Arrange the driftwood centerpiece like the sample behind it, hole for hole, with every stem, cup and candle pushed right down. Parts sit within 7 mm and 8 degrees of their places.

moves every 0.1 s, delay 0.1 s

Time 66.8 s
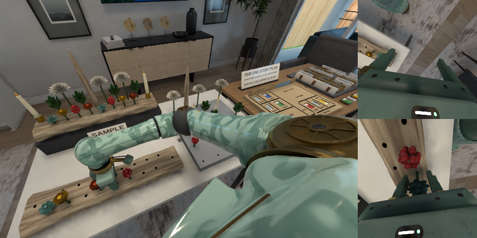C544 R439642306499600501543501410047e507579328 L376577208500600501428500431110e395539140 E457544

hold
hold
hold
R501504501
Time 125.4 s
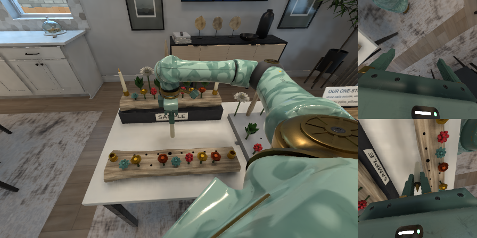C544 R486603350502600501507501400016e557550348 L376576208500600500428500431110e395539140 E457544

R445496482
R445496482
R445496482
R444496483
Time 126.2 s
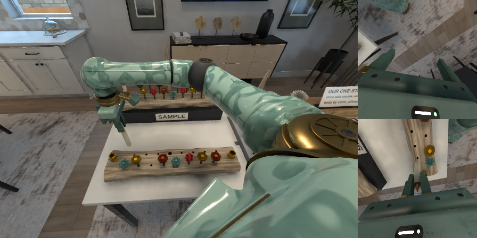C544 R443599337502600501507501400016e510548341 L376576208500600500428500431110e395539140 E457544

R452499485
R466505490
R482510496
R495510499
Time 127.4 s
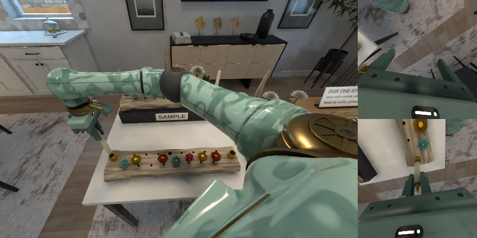C544 R429605332501600501507501400016e500552334 L376576208500600500428500431110e395539140 E457544

R499515500
R500515500
R501514500
R501513500
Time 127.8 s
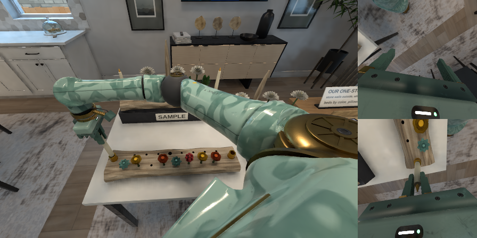C544 R429611332501600502507501400016e500555333 L376576208500600500428500431110e395539140 E457544

R500512499
R500510500
R500508500
hold
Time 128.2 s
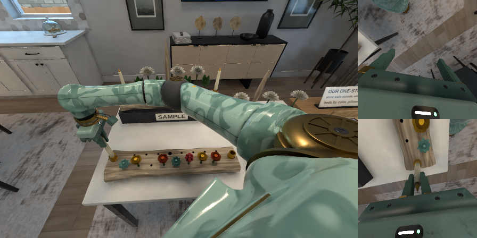C544 R429615332501600502507501400016e500557333 L376576208500600500428500431110e395539140 E457544

hold
R500501500
hold
R500501500500500500514
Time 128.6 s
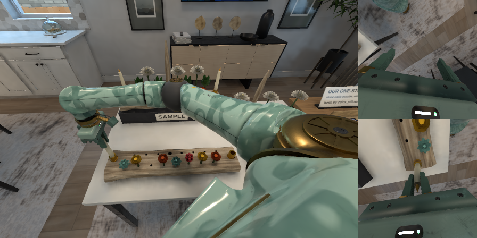C544 R429616332501600502508501400016e500558333 L376576208500600500428500431110e395539140 E457544

hold
hold
hold
R501500500
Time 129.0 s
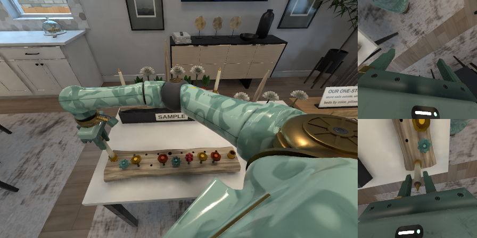C544 R429616332501600502508501400030e500558333 L376576208500600500428500431110e395539140 E457544

R501494500
R501485500
R500472499
R502463500
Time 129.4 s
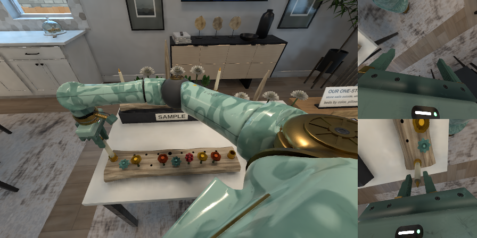C544 R429609332501600502507502400030e500554334 L376576208500600500428500431110e395539140 E457544

R511463501
R524471502
R539487503
R551502504
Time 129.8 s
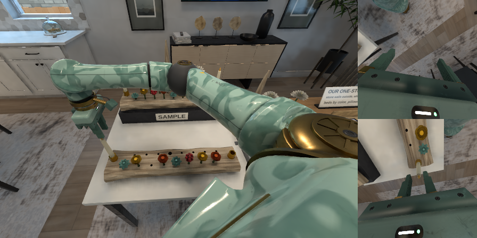C544 R438597333501600502507502400030e509547340 L376576208500600501428500431110e395539140 E457544

R557510504
R558512503e554507517
R557512503
R557512504
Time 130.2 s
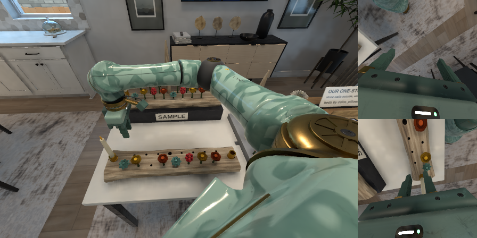C544 R461601334500600502507502400030e531550347 L376576208500600501428500431110e395539140 E457544

R557512504
R558512503499500499526
R558512503
R557512504
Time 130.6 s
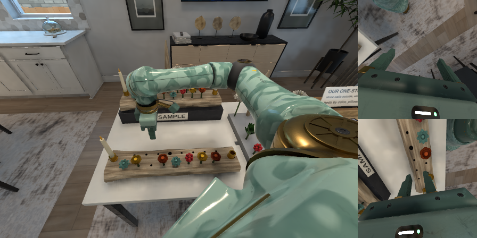C544 R484605335501600501507501400056e554551348 L376576208500600501428500431110e395539140 E457544

R557512504
R557512504
R558512503
R557511503
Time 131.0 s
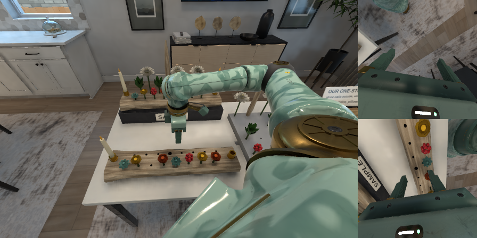C544 R510609337501600500508500400056e578549341 L376576208500600501428500431110e395539140 E457544

R557511504
R556511504
R556511504
R556511504
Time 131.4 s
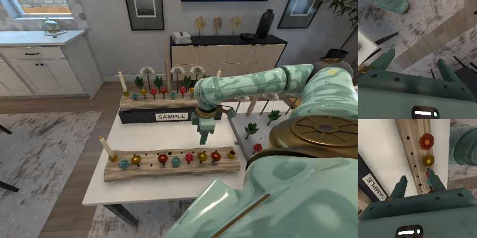C544 R531613338501600500508500400056e599541328 L376576208500600501428500431110e395539140 E457544

R556511504
R557511503e530478458
R557511503e526481458
R556511504e521484460
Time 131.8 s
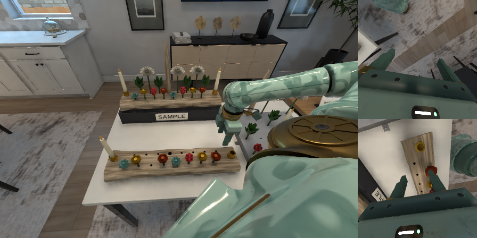C544 R554617339501600499507499400056e612532311 L376576208500600501428500431110e395539140 E457544

R556511504e517485463
R556511504e514488465
R556510504e511491469
R555511504e509495472
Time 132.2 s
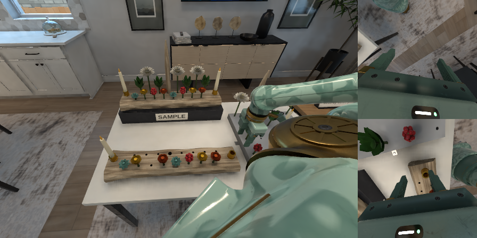C544 R580621341501600499507499400056e618528297 L376576208500600501428500431110e395539140 E457544

R553511504e507497476
R548512503e505500482
R532513502
R516514501
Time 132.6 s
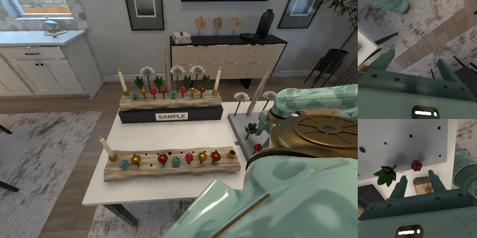C544 R596625341501600498507498400056e620528290 L376576208500600501428500431110e395539140 E457544

R505511501
hold
hold
hold
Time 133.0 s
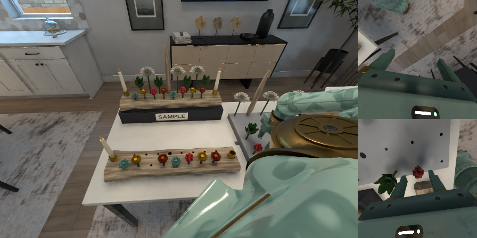C544 R597628341501600499508498400056e620529291 L376576208500600500428500431110e395539140 E457544

R496512499
R494524499
R494528499
R497524500e498510510
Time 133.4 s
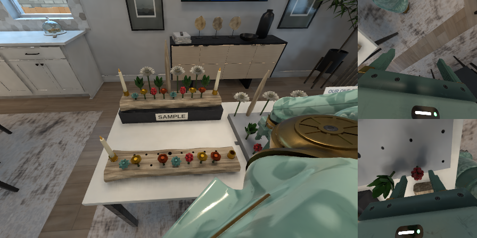C544 R596635341501600498508498400056e619532295 L376576208500600500428500431110e395539140 E457544

R499516499e499507505
R500510499e500504501
hold
hold
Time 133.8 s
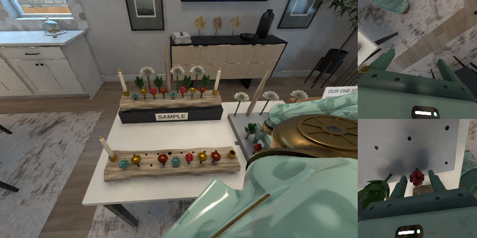C544 R595640341501600499508498400056e618534297 L376576208500600500428500431110e395539140 E457544

hold
R500501500500501500469
hold
hold
hold
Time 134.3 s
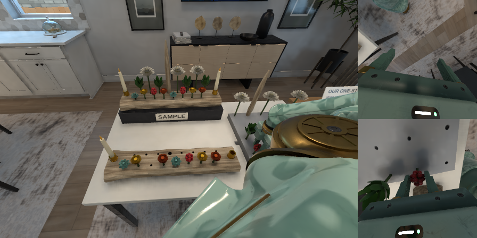C544 R595639341501600498507498400033e618534298 L376576208500600501428500431110e395539140 E457544

R500498500
R500491500
R500483500
R500477500
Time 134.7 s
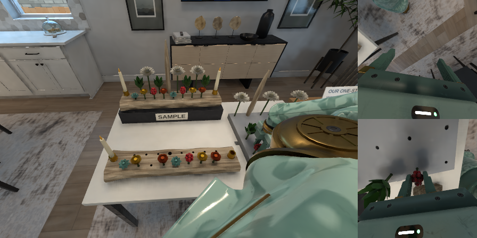C544 R595636341501600499507499400029e619532295 L376576208500600500428500431110e395539140 E457544

R498472500
R494467500
R482470503e500489493
R465479506e497496508
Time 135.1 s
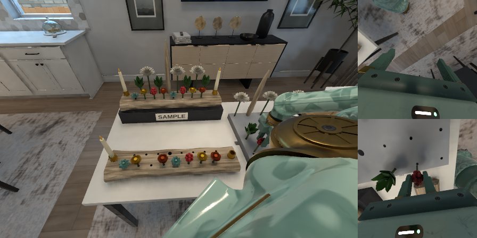C544 R594624341502600499507499400029e619527291 L376576208500600500428500431110e395539140 E457544

R451489509e494502522
R446496509
R445499509
R444500509
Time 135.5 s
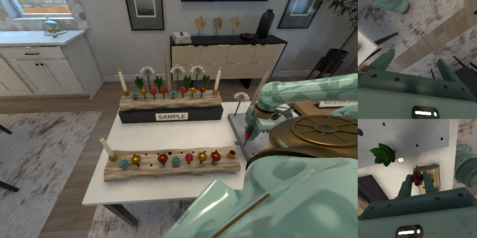C544 R574619345502600499507499400029e615529303 L376576208500600500428500431110e395539140 E457544

R445500509
R445500509
R445500509
R445500509
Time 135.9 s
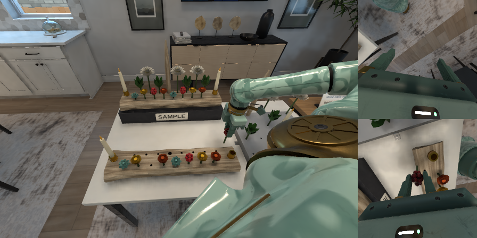C544 R551619349502600499507499400029e606536320 L376576208500600500428500431110e395539140 E457544

R445499509
R445499509
R445499509
R445499508e457517529
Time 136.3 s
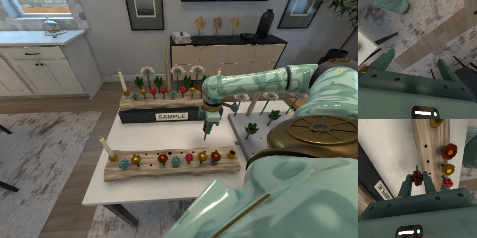C544 R526618354502600500507499400029e591547334 L376576208500600500428500431110e395539140 E457544

R445499505
R445499501
R446500494
R447499486
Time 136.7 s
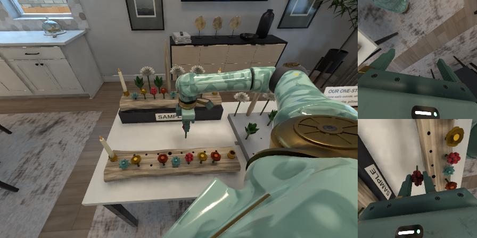C544 R503618355502600500507500400029e571553344 L376576208500600500428500431110e395539140 E457544

R451499478
R454499471
R459500464
R464500459
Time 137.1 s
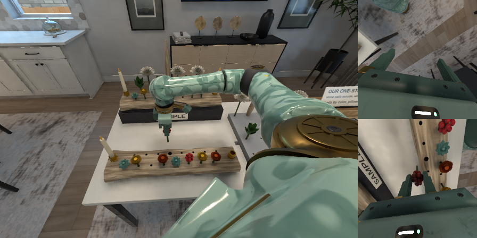C544 R485617346502600501507500400029e553556347 L376576208500600500428500431110e395539140 E457544

R469500456
R473501456
R480505465
R489510479
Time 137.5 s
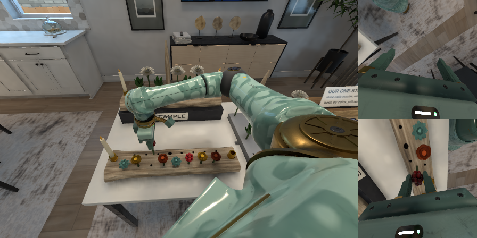C544 R472617328501600501507501400029e539557347 L376576208500600500428500431110e395539140 E457544

R496511491
hold
hold
hold
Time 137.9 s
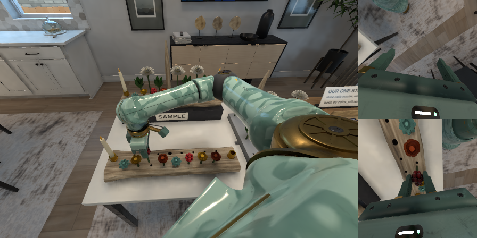C544 R470620325501600501507501400029e537559347 L376576208500600500428500431110e395539140 E457544

R503507500
R505513500
R505516500
R502515500
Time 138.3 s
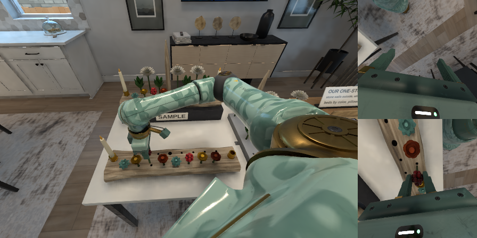C544 R472624325501600501507501400029e539561346 L376576208500600500428500431110e395539140 E457544

R500517500
R500518500
R501519500
R500517500
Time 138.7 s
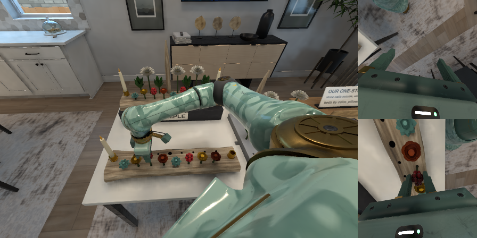C544 R472630325502600501507501400029e539565345 L376576208500600500428500431110e395539140 E457544

R500515499
R500511499
R501507500
hold
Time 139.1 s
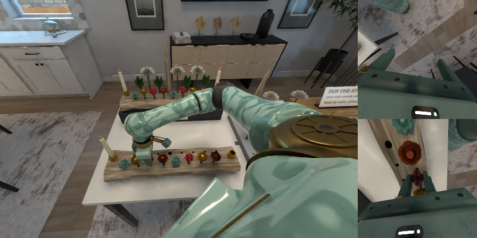C544 R472635325501600501507501400029e539567345 L376576208500600501428500431110e395539140 E457544

hold
hold
R500503500500500500521
hold
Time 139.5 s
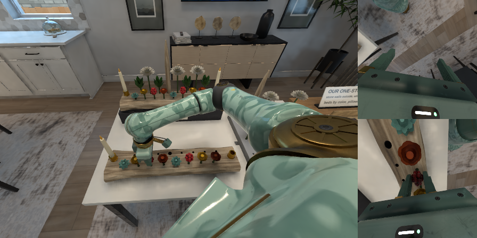C544 R472635325501600500507500400030e539567345 L376576208500600501428500431110e395539140 E457544

hold
hold
R501496500
R501489500
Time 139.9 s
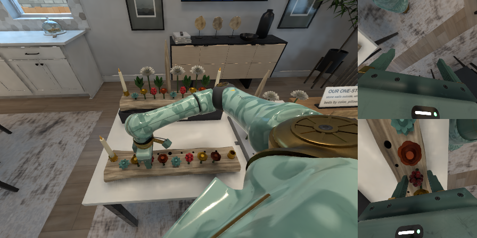C544 R472635325501600500507500400050e539567344 L376576208500600500428500431110e395539140 E457544

R501478501
R503466501
R514466505501499500500
R533478511
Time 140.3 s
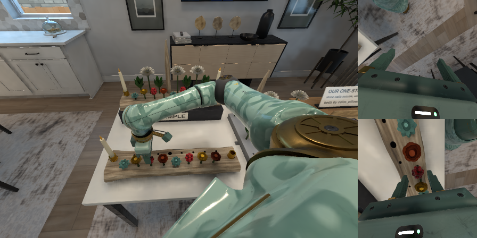C544 R476622326501600501508501400050e542560347 L376576208500600501428500431110e395539140 E457544

R549491516500498500500
R555496518499498500500
R555498518499498499500
R554499518500498499500
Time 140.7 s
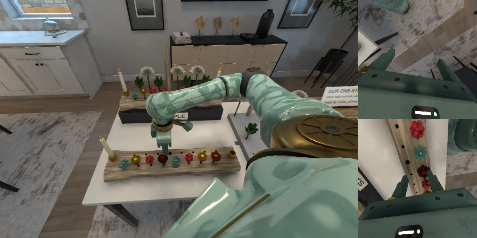C544 R497619333501600500510500401050e564555345 L376576208500600501428500431110e395539140 E457544

R554499518500497499526
R555499518
R555499519500498500500
R555499518500498500500
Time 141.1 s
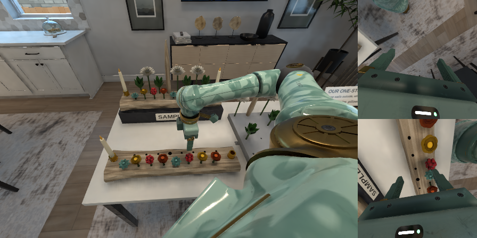C544 R520618340501600500514500401076e587548337 L376576208500600501428500431110e395539140 E457544

R555498518500498499500
R554498518500498499500
R554499519500498500500
R554499518500497500500
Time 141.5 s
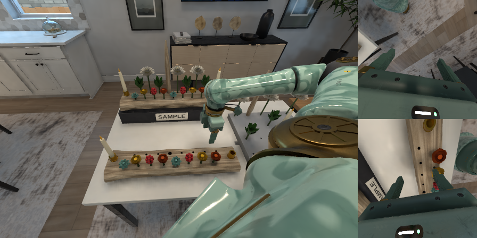C544 R543617348501600499517499401076e603539323 L376576208500600501428500431110e395539140 E457544

R555498518
R554498518501498499500e520487470
R555499518500498499500e518491471
R554499519500497500500e515493474
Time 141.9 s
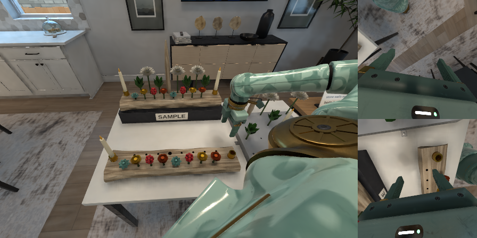C544 R563615354502600499519499402076e612533311 L376576208500600501428500431110e395539140 E457544

R554498519500497500500e511493479
R554498518e509495482
R553499517500498499500e507499486
R550500516501498499500
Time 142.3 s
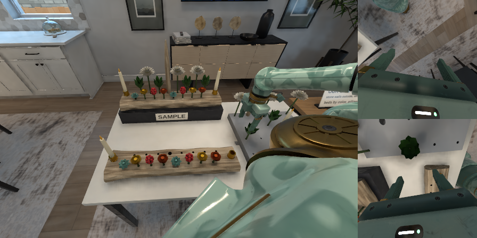C544 R585615361501600498522498403076e615532304 L376576208500600501428500431110e395539140 E457544

R540504513501498499500
R524510508
R509511504500499500500
hold
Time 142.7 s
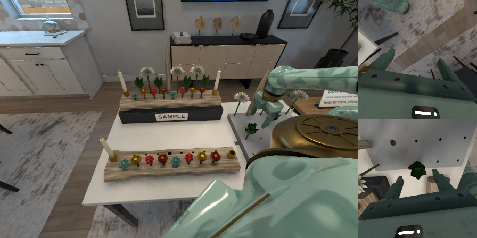C544 R596618365501600499524498403076e616533304 L376576208500600500428500431110e395539140 E457544

hold
hold
hold
R497515499
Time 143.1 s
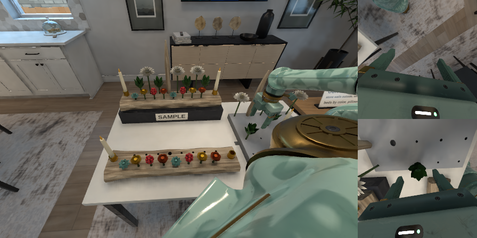C544 R596618365501600499524499403076e616533304 L376576208500600501428500431110e395539140 E457544

R494529498
R494533498
R496528499
R499520499
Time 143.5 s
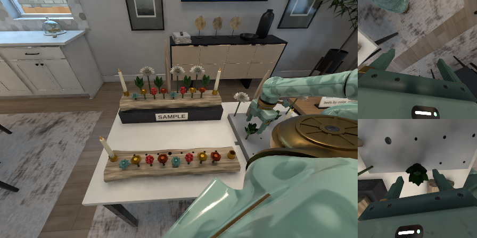C544 R594629364501600499525498403076e613536308 L376576208500600500428500431110e395539140 E457544

R500512500
R500506500
hold
hold
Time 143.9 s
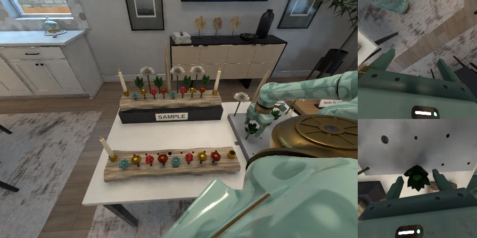C544 R594632364501600499525498403076e613536310 L376576208500600500428500431110e395539140 E457544

R500501500500500500466
hold
hold
hold
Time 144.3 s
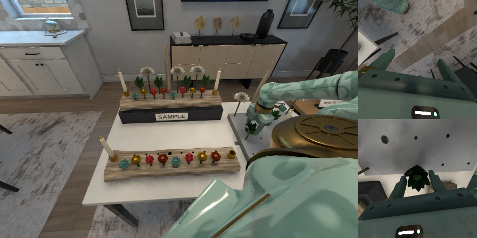C544 R594632364501600499525498403053e613536310 L376576208500600500428500431110e395539140 E457544

R501500500
R501494500
R500486500
R500479499e506496488
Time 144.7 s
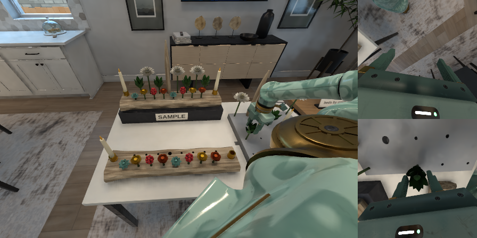C544 R594629364501600499525499403047e613535308 L376576208500600500428500431110e395539140 E457544

R499473499e507494485
R495468499500501500494e506492486
R487466497e504490489
R471474493e501492496
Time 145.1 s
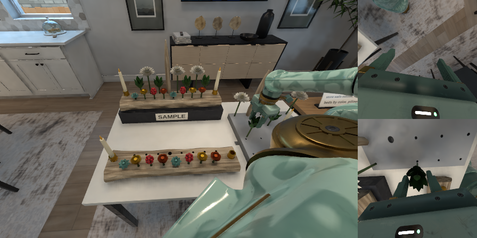C544 R592616364502600499524499403046e615532304 L376576208500600500428500431110e395539140 E457544

R456485489e497496505
R446495488e493499514
R444499487e491503518
R443500487
